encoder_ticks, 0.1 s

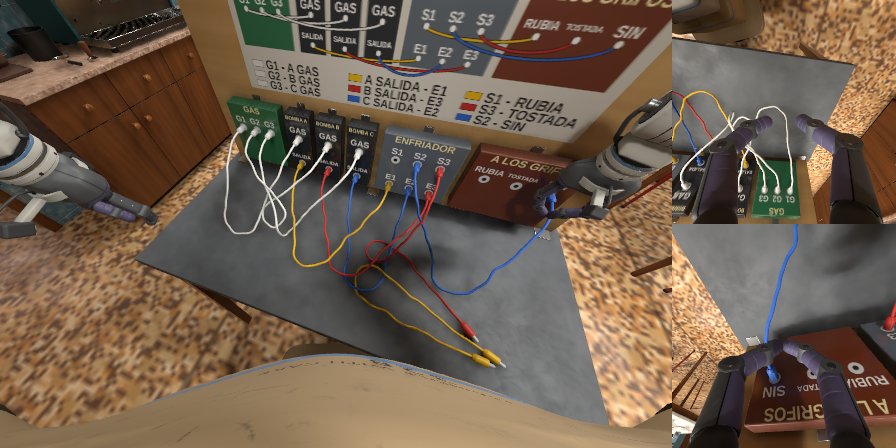R joints 133 59 -130 111 -78 5 82, 388 -448 198, 19 -13 -97, 57 82 0, 0, tips 0 -8 145, 0 5 146. L joints 142 62 -123 130 -78 16 55, 340 361 241, 21 -4 -98, 17 99 0, 27, tips 0 22 146, 0 -22 146. Torso joints 527. Base. Head 0 54. Camera 92 -1 566, 58 0 -81, 0 -100 0
3557,2719,568,3309,1160,2101,2976,0,0,-8,145,0,5,146,3666,2748,644,3521,1159,2227,2673,27,0,22,146,0,-22,146,527,0,0,2048,2047,2663

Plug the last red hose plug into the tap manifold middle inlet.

3560,2729,568,3323,1163,2098,2947,0,0,-6,144,0,3,145,3666,2748,644,3522,1158,2228,2673,27,0,22,146,0,-22,146,527,0,0,2048,2046,2662
